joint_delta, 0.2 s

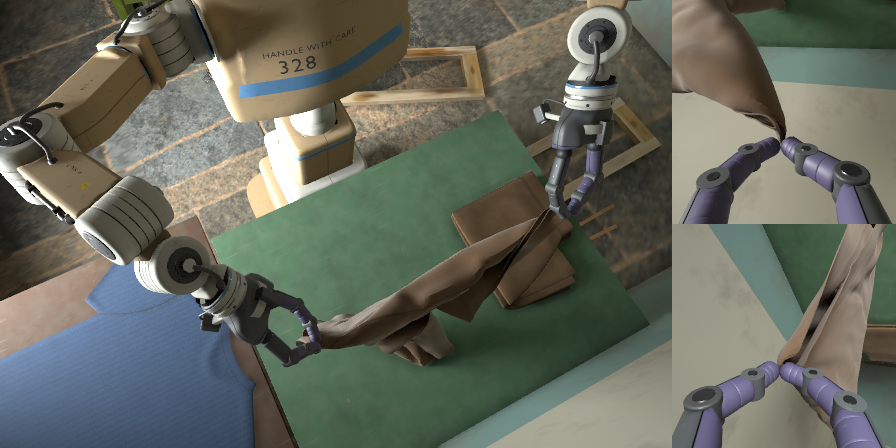R joints 116 46 -93 82 -60 16 -24, 571 -252 487, 55 47 -69, -82 44 -35, 0, tips 0 -12 145, 0 4 145. L joints 120 26 -83 80 -78 -4 57, 573 167 541, 67 -23 -71, 9 97 -23, 0, tips 0 6 147, 0 -11 148. Torso joints 621. Base. Camera 635 -254 1159, -29 15 -94, 44 90 1

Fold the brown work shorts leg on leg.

R486503516502493492494500t500524487i500467477 L486503515507492487500500t500486493i500523489 T524 B500500500
